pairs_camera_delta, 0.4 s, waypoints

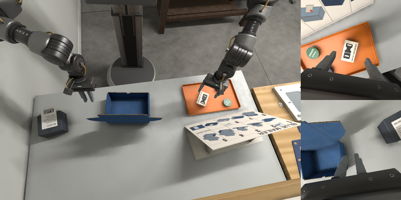R -298 -4 767, 3 68 74, -100 4 1, 22. L 324 -41 893, -11 50 86, -92 -39 10, 83. Base. Camera 910, 4 -35 -94

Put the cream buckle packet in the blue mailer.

R: position x=+0 y=+1 z=+0 rotation rx=+0.1 ry=+0.0 rz=+0.0 | L: position x=+4 y=+2 z=+6 rotation rx=-0.1 ry=+0.2 rz=-0.1 | base forward=+0 left=+0 turn_left=+0.0
